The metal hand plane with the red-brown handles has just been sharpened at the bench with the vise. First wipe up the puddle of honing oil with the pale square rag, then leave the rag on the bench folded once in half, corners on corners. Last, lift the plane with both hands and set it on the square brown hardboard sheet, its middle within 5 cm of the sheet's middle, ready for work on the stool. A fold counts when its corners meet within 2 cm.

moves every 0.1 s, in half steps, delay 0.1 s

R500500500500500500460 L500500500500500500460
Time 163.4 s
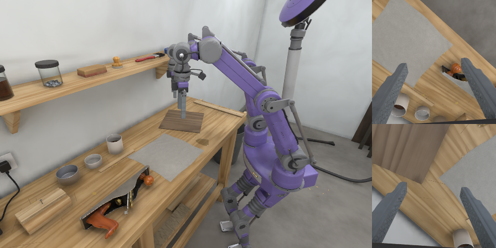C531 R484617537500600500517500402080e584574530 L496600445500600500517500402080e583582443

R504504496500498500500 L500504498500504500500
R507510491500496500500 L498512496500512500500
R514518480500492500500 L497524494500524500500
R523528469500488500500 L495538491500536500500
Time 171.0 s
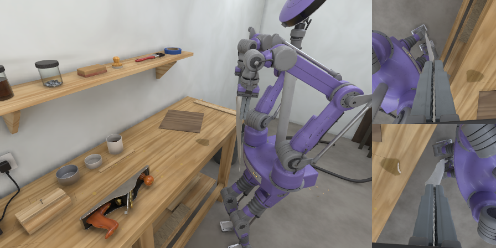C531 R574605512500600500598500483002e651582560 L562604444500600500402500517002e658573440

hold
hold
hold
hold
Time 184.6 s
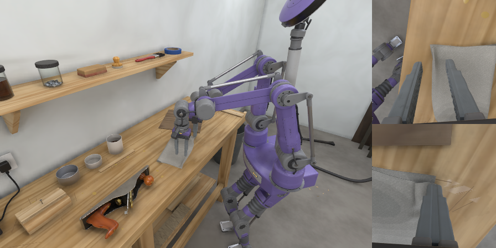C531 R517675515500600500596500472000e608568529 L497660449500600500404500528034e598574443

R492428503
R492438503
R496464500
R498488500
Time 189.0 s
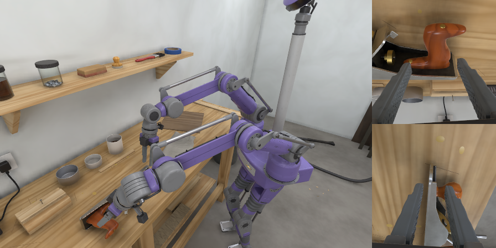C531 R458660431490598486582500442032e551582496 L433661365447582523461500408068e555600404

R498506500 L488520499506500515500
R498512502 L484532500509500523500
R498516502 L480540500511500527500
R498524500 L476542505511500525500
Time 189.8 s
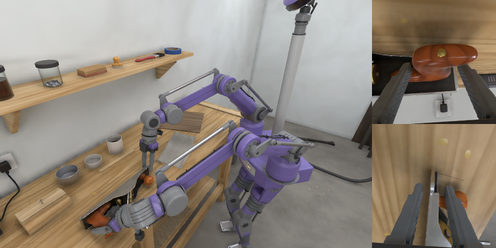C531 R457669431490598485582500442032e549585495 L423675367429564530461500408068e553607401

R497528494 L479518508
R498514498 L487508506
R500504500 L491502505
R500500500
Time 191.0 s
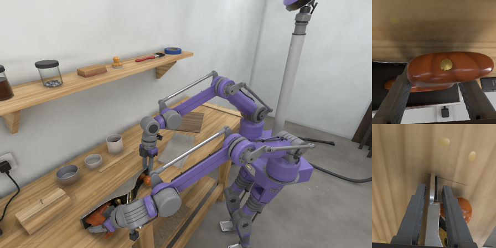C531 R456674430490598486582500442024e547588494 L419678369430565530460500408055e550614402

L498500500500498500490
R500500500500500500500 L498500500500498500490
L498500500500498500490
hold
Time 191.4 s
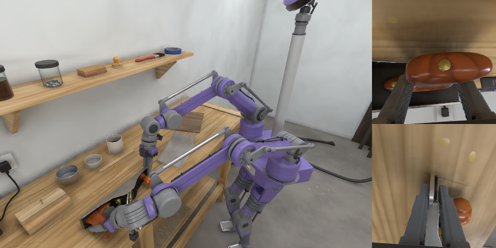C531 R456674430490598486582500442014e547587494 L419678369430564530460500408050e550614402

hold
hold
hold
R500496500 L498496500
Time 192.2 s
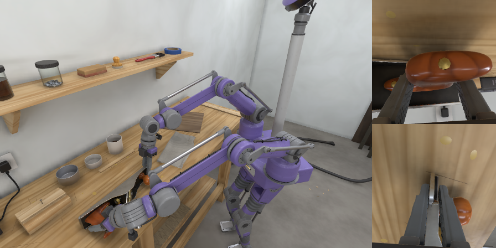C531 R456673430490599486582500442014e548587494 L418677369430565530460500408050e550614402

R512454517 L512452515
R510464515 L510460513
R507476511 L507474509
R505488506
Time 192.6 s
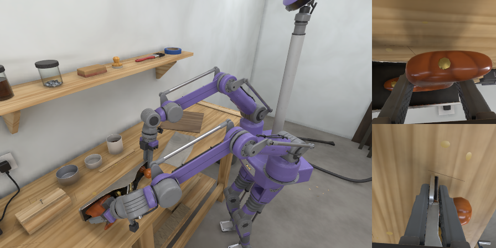C531 R457666433490598486582500442014e550583496 L419669372430565530460500408050e551607404

L504490500
hold
hold
hold
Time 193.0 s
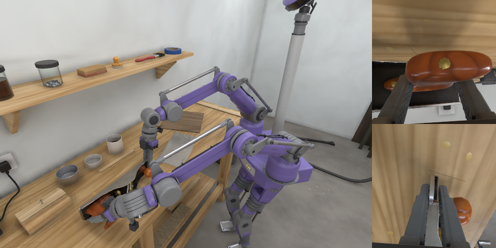C531 R457665433490598486582500443014e550583496 L419669372430565530460500408050e552606404

hold
R506492503 L506490501
R508490503 L508488501
R508490503
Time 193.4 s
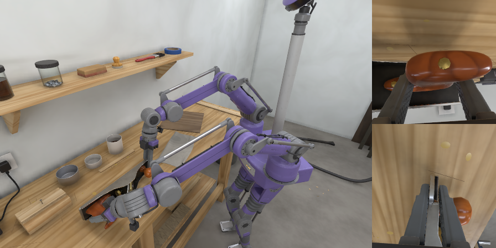C531 R457665433490598486582500443014e550583496 L419669373430565530460500408050e552606404

hold
hold
R507492509 L505490507
R510490519 L508488517
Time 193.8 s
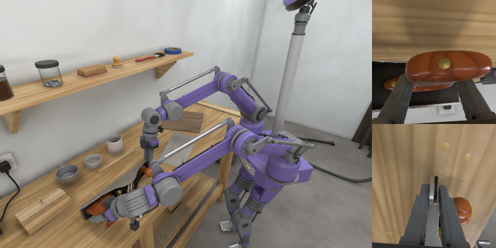C531 R457665434490598486582500442014e550582497 L420669373430565530460500408050e552605404

R514486533 L514484531
R517484542 L517482540
R521484558 L521482558
R526484571 L522484572
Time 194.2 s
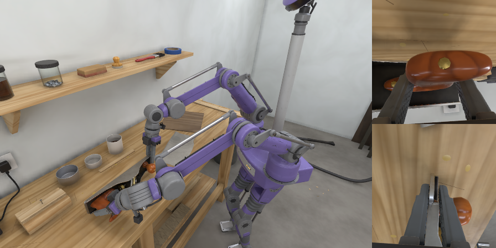C531 R460664441490598486582500443014e553578500 L422668380430565530460500408050e554599407

R530486583500502498500 L526484584500500502500
R534486589 L527486592
R537488594498502498500 L529488597502502502500
R537490596498504498500 L529490599502502502500
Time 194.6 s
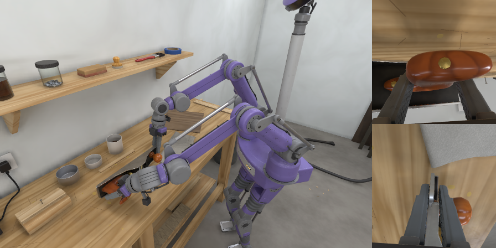C531 R464663456490599486581501442014e560570508 L426667395430565530460500408050e558588415

R537492596500504498500 L528490602500502502500
R539492596500504498500 L528490604500504502500
R539492596500506500500 L528490604502504502500
R539492596500506500500 L528490602502504502500
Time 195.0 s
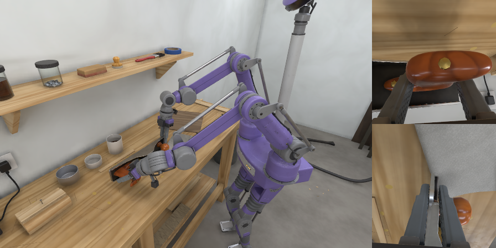C531 R473663479489598486579500439014e569563517 L433666420431565533456500410050e562580424

R541492594500506498500 L528492602502504502500
R539494594500506498500 L528492602500504502500
R539494594500506498500 L528492602500504502500
R539492594 L526490604502504502500
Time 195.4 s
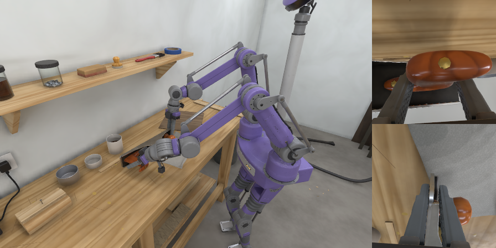C531 R481663500488598487577500436014e578558524 L438666442433565536453500412050e566574432

R539492594500504498500 L528490602502504502500
R539492594498506498500 L528490602502504502500
R539494592498506498500 L528492602502504502500
R541494592500506498500 L526492602502504502500
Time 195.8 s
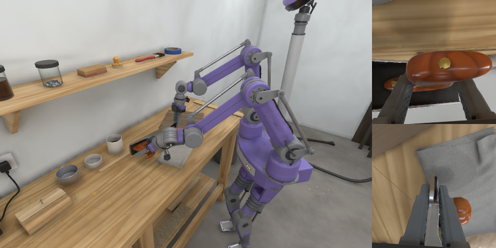C531 R489663520488598487574500433014e587556528 L444666464434565538449500414050e569571440

R539492592500506498500 L528492602502504502500
R539492592500506498500 L528490602502504502500
R539494592500506498500 L528490602502504502500
R539494592500506498500 L528490602502504502500
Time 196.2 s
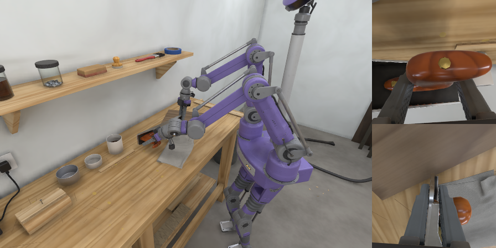C531 R497663540487598487571500429014e593554529 L449666487436565541446500416050e571570447

R537494592500504498500 L528490602502504502500
R537494592500504500500 L528492602502504502500
R538494590500506500500 L527492600502504502500
R538492590500506498500 L527492600502504502500
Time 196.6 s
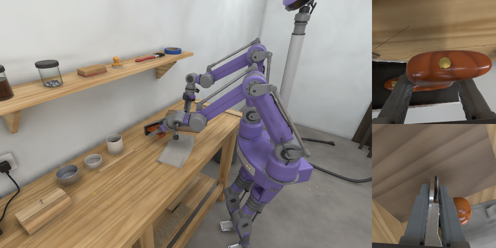C531 R503663558487598488569500427014e595554530 L454666506438565543443499418050e572570454

R536494588500506498500 L527492598502502502500
R534496587500504498500 L527492594502502502500
R532498585500502498500 L526494590502502502500
R529498581500502498500 L526496584
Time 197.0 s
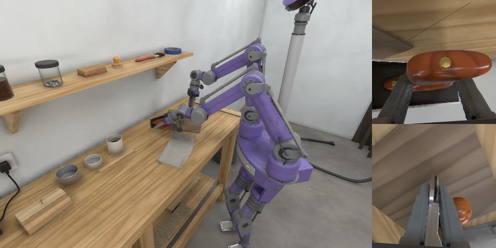C531 R512663580486598489565500424014e593554533 L460667530439565546439499421050e573571462

R526502573500502498500 L525502576502500502500
R524508568500502498500 L522506568
R521512558 L519510558
R518514548 L518512548
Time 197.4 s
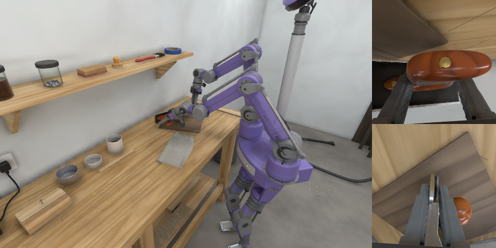C531 R517666596486598489564500423014e589556538 L465669547440565547438500422050e572574469

R512516535 L514514535
R509516523 L511514523
R506514513 L507510511
R505510506 L505506506
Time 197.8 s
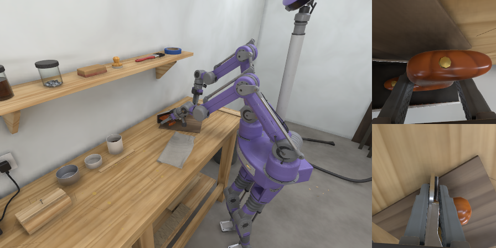C531 R520670604486598489564500423014e585557544 L467674555440565547438500422050e571578474

R502504500 L504502500
R502500498 L502498498
hold
L502494498
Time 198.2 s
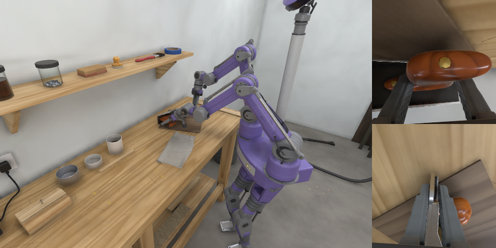C531 R520672604487599489564501423014e584558546 L468676555440565547438500422050e570579475

hold
hold
R502504498498500500518 L500500498500498502518
hold
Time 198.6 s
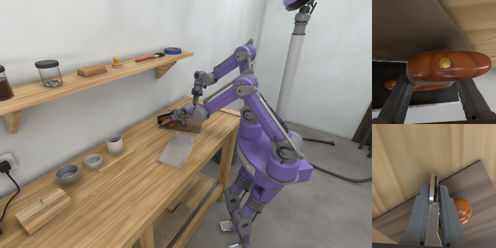C531 R520672604487599489564500423014e584558546 L468676555440565547438500422050e570579475

R500502498500500500500
hold
hold
L500498502
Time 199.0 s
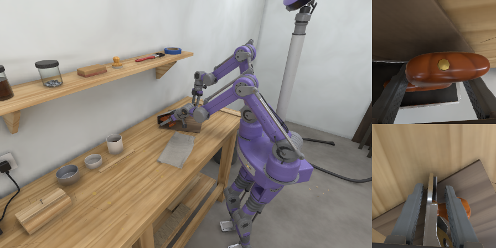C531 R520672604487599489564500423032e583558546 L468676555440564547438500421067e569579476

L500498500
R500498500 L502496500
R500490502 L506492495
R502476502 L513484490
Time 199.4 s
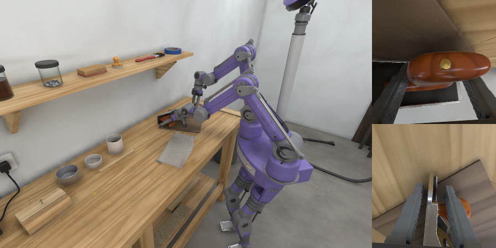C531 R520672604487599489564500423032e583558546 L468676555439564547438499421067e570579476

R506462503 L524472481
R509446505 L535460474
R514436500 L541456467
R522430496 L544450465
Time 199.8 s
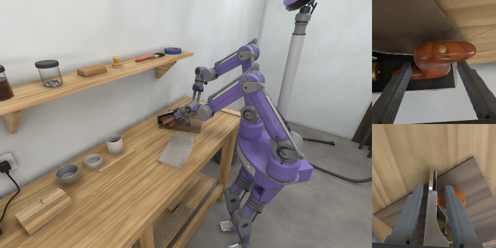C531 R521663605487599489564500423032e587557543 L474670550439564547439499421068e574574472

R529428489 L548444462
R536430482 L552438462
R534440480 L547446469
R524456485 L532462478
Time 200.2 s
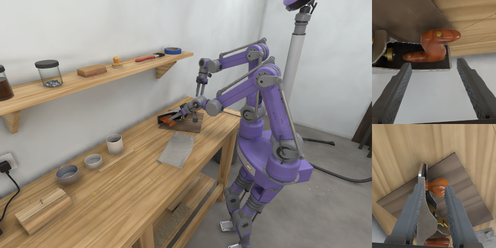C531 R528647602487599489564500423032e595554533 L484657542439564547439499421068e586563463

R513476492 L517478488
R504492498
hold
hold
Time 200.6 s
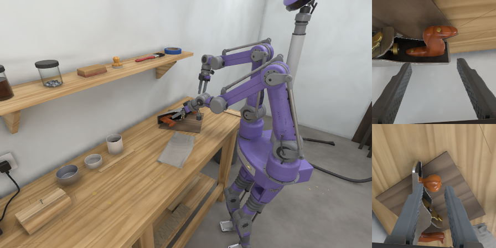C531 R531643601487598489564500423032e599554528 L488653540439564547438499421068e592560458

hold
hold
hold
R496500500 L498502498
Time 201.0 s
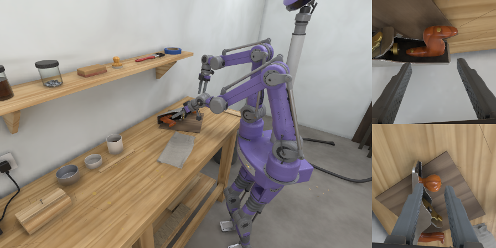C531 R531643600487598489564500423032e599554528 L488653540439564547438499421068e592560458

R496500498 L496502498
hold
hold
hold
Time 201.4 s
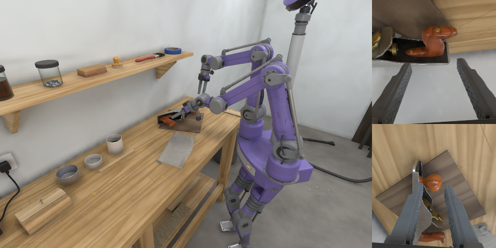C531 R530643600487599489564500423032e599554529 L487654540439564547439500421068e592560458

hold
hold
hold
hold
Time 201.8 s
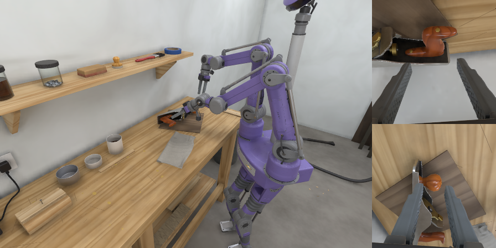C531 R530643600487598489564500423032e599554529 L487654540439564547439500421068e592560458

hold
hold
hold
hold
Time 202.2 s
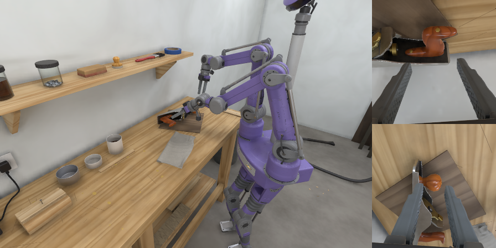C531 R530643600487598489564500423032e599554529 L487654540439564547438499421068e592560458

hold
hold
hold
hold
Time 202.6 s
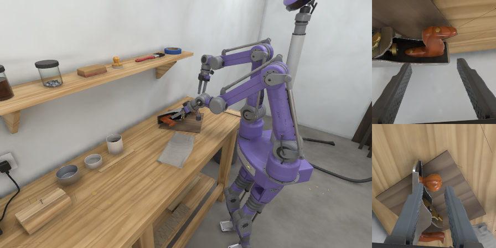C531 R530643600487598489564500423032e599554529 L487654540439564547438499421068e592560458

done
